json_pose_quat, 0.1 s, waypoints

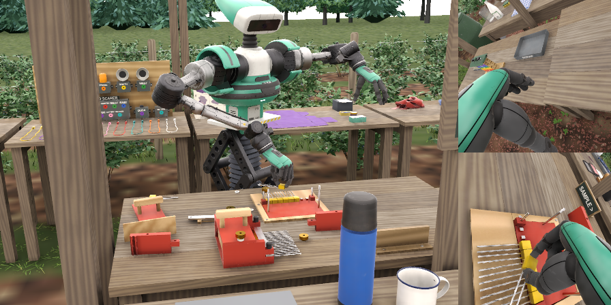R 376 -235 908, 0 1 -100, 96 28 0, 7, tips 15 31 123, 16 62 125, 6 45 63, -10 43 56, -22 42 51. L 440 231 1153, 0 0 -100, -100 0 0, 96, tips 15 12 123, 21 -106 124, 4 -106 125, -13 -107 122, -28 -104 102. Base. Camera 1408 -1510 1505, -69 67 -28, 71 71 -3
{"right": {"position": [0.376, -0.235, 0.908], "rotation": [0.003, -0.600, -0.800, -0.003], "gripper": 0.007, "thumb": [0.015, 0.031, 0.123], "index": [0.016, 0.062, 0.125], "middle": [0.006, 0.045, 0.063], "ring": [-0.010, 0.043, 0.056], "little": [-0.022, 0.042, 0.051]}, "left": {"position": [0.440, 0.231, 1.153], "rotation": [0.000, 0.707, -0.707, 0.000], "gripper": 0.096, "thumb": [0.015, 0.012, 0.123], "index": [0.021, -0.106, 0.124], "middle": [0.004, -0.106, 0.125], "ring": [-0.013, -0.107, 0.122], "little": [-0.028, -0.104, 0.102]}, "base": [0.000, 0.000, 0.000]}

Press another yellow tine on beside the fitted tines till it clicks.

{"right": {"position": [0.403, -0.219, 0.906], "rotation": [0.003, -0.775, -0.632, -0.006], "gripper": 0.000, "thumb": [0.017, 0.047, 0.118], "index": [0.018, 0.046, 0.119], "ring": [-0.010, 0.044, 0.056], "little": [-0.021, 0.041, 0.051]}, "left": {"position": [0.439, 0.231, 1.154]}}
